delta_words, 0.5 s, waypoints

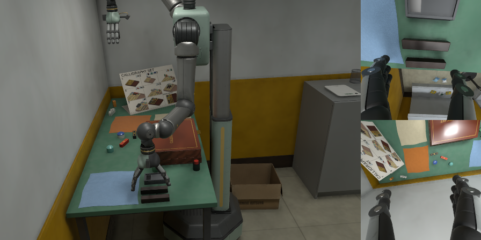R -380 297 1760, 0 100 0, -1 0 -100, 126, tips 0 -75 145, 23 74 147, 0 74 147, -23 74 147. L -155 780 1040, 1 99 -12, 100 0 5, 126, tips 0 75 145, 23 -73 147, 0 -73 146, -23 -73 147. Base. Camera 858, -2 42 91, 100 4 0

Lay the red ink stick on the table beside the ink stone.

R right 0 L left 7 up 5 away 7 tipaway 1t500498500i500501500m500502500r500500499 B500500500
